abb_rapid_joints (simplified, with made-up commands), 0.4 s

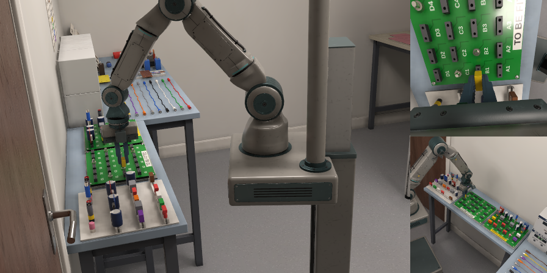R joints 1 34 -2 114 1 32 68, 524 -21 73, 1 0 -100, -95 -31 -1, 12. Torso joints 575. Base. Camera 104 1454 725, 9 -93 -36, -100 -7 -6
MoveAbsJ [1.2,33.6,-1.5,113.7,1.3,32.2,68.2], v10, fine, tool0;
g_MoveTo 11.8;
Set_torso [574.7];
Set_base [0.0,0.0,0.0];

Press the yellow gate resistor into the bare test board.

MoveAbsJ [1.1,34.7,-1.5,113.8,1.4,31.0,68.3], v30, fine, tool0;
g_MoveTo 0.3;
Set_base [-0.1,0.0,0.0];
